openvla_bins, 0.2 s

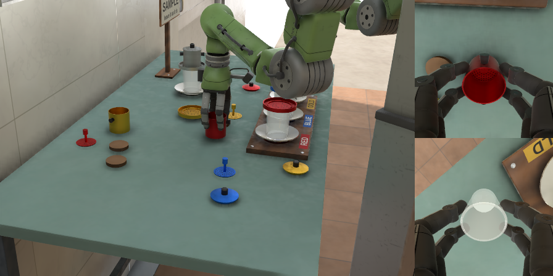R 322 -219 1658, -2 91 41, -74 26 -62, 43, tips 19 -30 146, 18 30 146, -18 30 146, -18 -29 146. L 22 -46 1332, -2 91 42, -23 40 -89, 39, tips 19 28 146, 18 -27 146, -18 -28 146, -18 28 146. Base. Camera 557, 2 -91 -42

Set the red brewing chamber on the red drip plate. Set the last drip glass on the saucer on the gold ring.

122 120 119 128 128 128 58 128 128 128 128 128 128 128 128 128 128 128 128 132 115 122 127 129 130 49 128 128 128 128 128 128 128 128 128 128 128 128 128 128 128
